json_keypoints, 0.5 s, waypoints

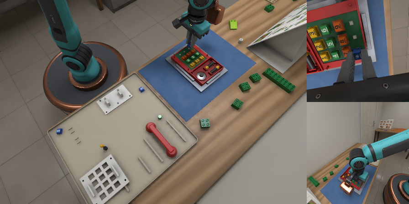R 637 259 66, 0 0 -100, -97 26 0, 14. Camera 846 -274 646, -27 33 -91, 81 59 -3
{"arm": {"points": [636.9, 259.2, 186.4, 653.3, 254.4, 66.4, 620.0, 263.2, 66.5]}}

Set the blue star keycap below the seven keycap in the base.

{"arm": {"points": [636.7, 258.7, 185.9, 646.1, 256.1, 65.9, 626.8, 261.3, 66.0]}}
